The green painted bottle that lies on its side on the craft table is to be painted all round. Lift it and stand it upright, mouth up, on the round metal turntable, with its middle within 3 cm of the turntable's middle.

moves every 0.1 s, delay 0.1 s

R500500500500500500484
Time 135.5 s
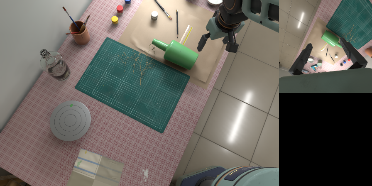C573 R560667343500600500404500471080e583556266

R496502504500498500500
R490506510500495500500
R482512519501490500500
R474519526501486501500
R468527533501484501500
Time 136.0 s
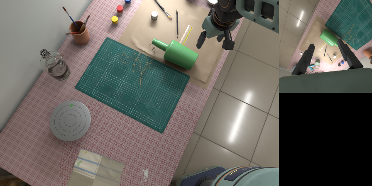C573 R556669346500600500406500465064e581559268

R465533537501482501500
R463539539501481501500
R462543539501480501500
R463546537501480501500
R465549536502480501500
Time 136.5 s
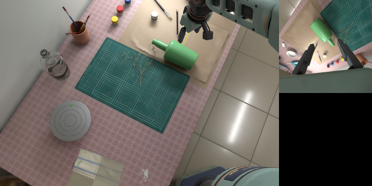C573 R542683361499600501418499442064e575574283

R467552534502480501500
R470555531502479501500
R474555527501479501500
R479552521501480502500
R486545514501483501500
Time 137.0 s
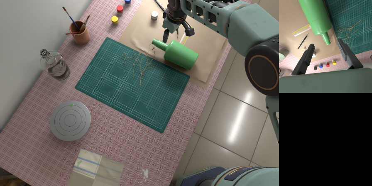C573 R529706375497600501440499420064e568603298

R491536508502486501500
R495525504502490501500
R498513502501494501500
hold
hold
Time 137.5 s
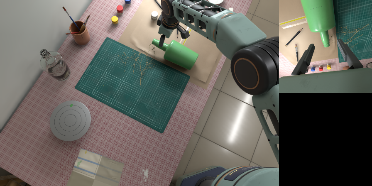C573 R527716377496600502451500413064e567612301

hold
hold
R500511501
R500523502
R500539503
R499547503
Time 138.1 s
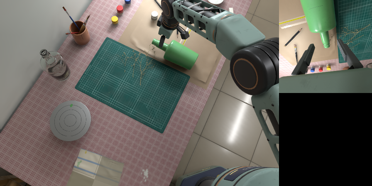C573 R527720377496600502451500413064e567617302

R499549502
R499544502501499500488
R499533501
R499523501501500500460
R499513500500500500460
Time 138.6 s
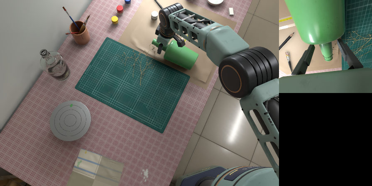C573 R527736378496600502452500412062e566629303

R500507500500500500460
R501504499500500500490
R500504499500500500490
R500504499500500500490
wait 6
R501498499502500504500
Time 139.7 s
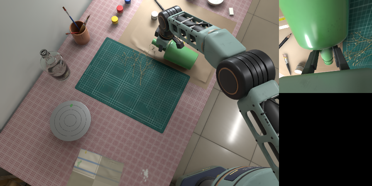C573 R526738378496600503452500412033e566632304

R503492499504500508500
R505483497507500513500
R508473497509500518500
R511462494512500523500
R515457491514500526500
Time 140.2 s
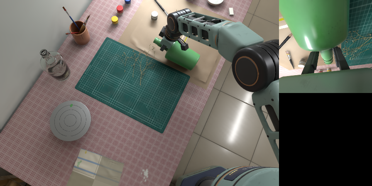C573 R528733378478597512452500412033e577616305

R519456489515500527500
R522456487515500528500
R524459486515500527500
R526462485515500527500
R527466484515500527500
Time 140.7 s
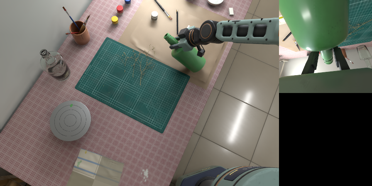C573 R536718373446578530452500413033e617605305

R529469484515500527500
R531471484515500528500
R534472483515500528500
R535469482515500528500
R533458483514501527500
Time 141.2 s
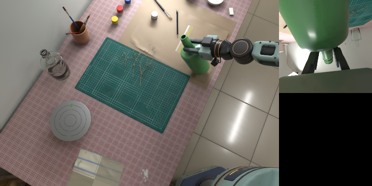C573 R548707366423547543452501412033e664634293

R525444483513501525500
R506433481510501518500
R483434478507500512500
R461445474
R445459470502500503500e478475524
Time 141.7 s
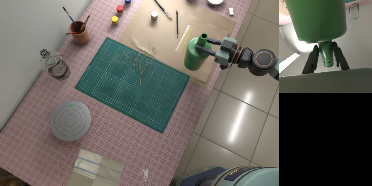C573 R549685358415521548451501413033e678649280

R436474466e469477531
R432484464e460483535
R430492463
R430496463
R430497463
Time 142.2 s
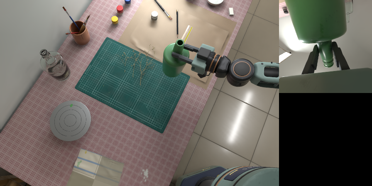C573 R522678345415520549451501413033e662642294

R429498463e439499534
R429498463
R429499463
R430499463e428505524
R430498463
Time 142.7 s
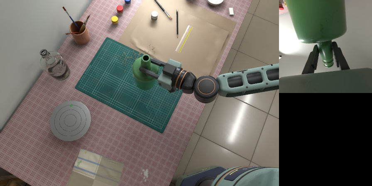C573 R497678332415520548451500413033e642641305

R430498463
R430499462e422506512
R430499462e422507507
R430498462e422508502
R430496463e422506497
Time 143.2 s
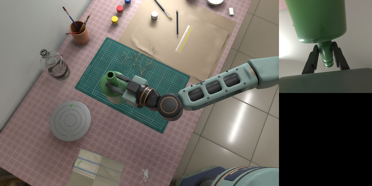C573 R468678318415520549451501413033e612643311

R430498463e422506492
R430500463e422505487
R431502464e426508483
R435505465
R442509469
